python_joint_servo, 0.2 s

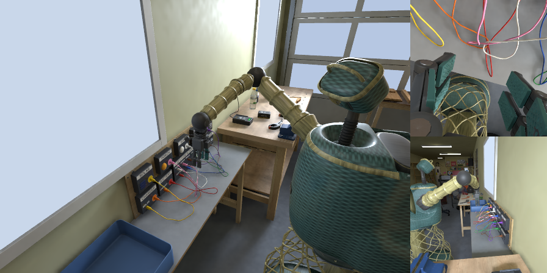R joints 126 37 61 115 -68 -73 79, 653 -91 258, 3 0 -100, -20 -98 -1, 70. Torso joints 622. Base. Camera 325 843 942, 27 -84 -48, -96 -29 -2
arm.servo_j([2.194, 0.640, 1.060, 2.003, -1.188, -1.275, 1.381])
arm.gripper.move(0.070)
torso.move(0.622)
base.move(0.000, 0.000, 0.000)

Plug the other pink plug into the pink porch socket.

arm.servo_j([2.240, 0.676, 1.075, 2.103, -1.150, -1.291, 1.438])
